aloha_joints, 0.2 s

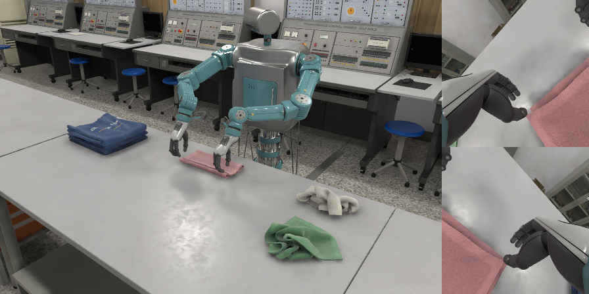R joints 79 15 -77 62 49 -69 50, 646 -97 867, -15 0 -99, 99 -1 -15, 30, tips 15 24 124, 21 69 126, 4 69 125. L joints 75 19 -69 64 47 -69 39, 650 139 866, -15 1 -99, -99 6 15, 30, tips 15 -24 124, 21 -70 125, 4 -69 125. Torso joints 286. Base. Camera 1773 937 1598, -73 -53 -42, -58 81 0
[1.311, 0.339, -1.197, 1.111, 0.818, -1.206, 0.689, 0.32, 0.015, -0.024, 0.124, 0.021, -0.070, 0.125, 0.004, -0.069, 0.125, 1.387, 0.254, -1.351, 1.075, 0.849, -1.202, 0.880, 0.31, 0.015, 0.024, 0.124, 0.021, 0.069, 0.126, 0.004, 0.069, 0.125, 0.286, 0.000, 0.000, 0.000]

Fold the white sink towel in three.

[1.311, 0.415, -1.195, 1.271, 0.776, -1.222, 0.765, 0.32, 0.015, -0.023, 0.124, 0.021, -0.070, 0.125, 0.004, -0.069, 0.125, 1.399, 0.312, -1.351, 1.234, 0.785, -1.237, 0.974, 0.31, 0.015, 0.023, 0.124, 0.021, 0.070, 0.126, 0.004, 0.069, 0.125, 0.286, 0.000, 0.000, 0.000]
